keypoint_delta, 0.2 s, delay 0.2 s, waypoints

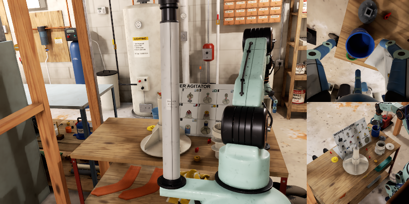R 519 532 1265, -1 100 0, -93 0 36, 117, tips 0 -67 147, 57 33 147, -58 34 147. Base. Camera 1409, -2 33 94, 100 7 0

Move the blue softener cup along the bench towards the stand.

R494537498504501499496501502t500500500i501500500m500501499 B500500500
